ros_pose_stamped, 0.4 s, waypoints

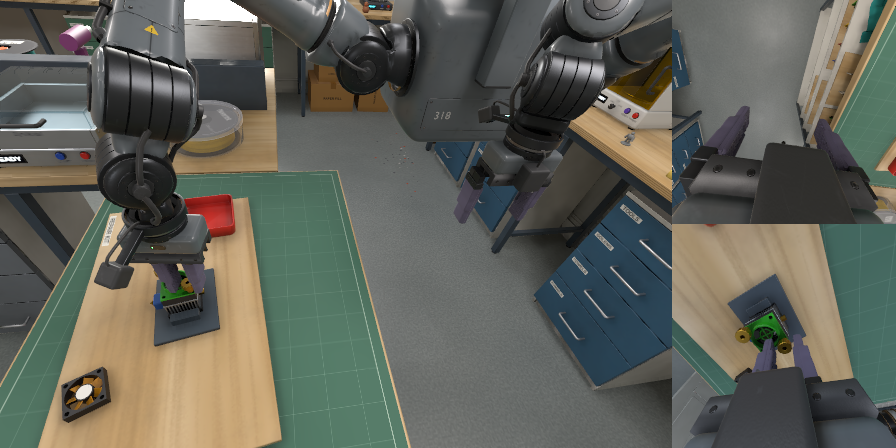R 353 -556 100, 0 0 -100, 11 99 0, 27. L 315 -58 181, 0 0 -100, 0 -100 0, 94. Base. Camera 665 -399 520, -70 15 -70, 15 99 7
right_pose: {position: {x: 0.3526, y: -0.5560, z: 0.0995}, orientation: {x: 0.056, y: 0.998, z: 0.002, w: 0.001}}
right_gripper: {position: 0.0268}
left_pose: {position: {x: 0.3153, y: -0.0582, z: 0.1812}, orientation: {x: -1.000, y: 0.000, z: 0.000, w: 0.000}}
left_gripper: {position: 0.0940}
base: {forward: 0.0000, left: 0.0000, turn_left: 0.000}

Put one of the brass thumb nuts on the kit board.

right_pose: {position: {x: 0.3524, y: -0.5560, z: 0.0992}, orientation: {x: 0.453, y: 0.891, z: -0.002, w: -0.001}}
base: {forward: 0.0001, left: 0.0000, turn_left: 0.000}
